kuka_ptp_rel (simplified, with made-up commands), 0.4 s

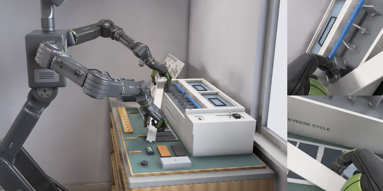R joints 68 54 -90 104 52 -54 83, 494 -191 55, -14 35 -93, 95 -23 -23, 52, tips 15 13 124, 24 80 126, 6 81 125, -9 41 66, -21 39 59. L joints 105 33 -120 93 55 -53 57, 606 169 178, 13 27 -95, -95 29 -5, 52, tips 15 -13 124, 24 -80 125, 6 -80 125, -10 -40 66, -21 -39 60. Torso joints 449. Base. Camera 197 -1763 639, 15 95 -26, 99 -16 1

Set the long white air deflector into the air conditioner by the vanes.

R: PTP_REL {A1 -5.10, A2 3.19, A3 0.66, A4 6.70, A5 -19.17, A6 -0.67, A7 12.04}
R: GRIP(52.4)
L: PTP_REL {A1 -1.39, A2 2.54, A3 0.07, A4 4.18, A5 -9.81, A6 0.77, A7 5.84}
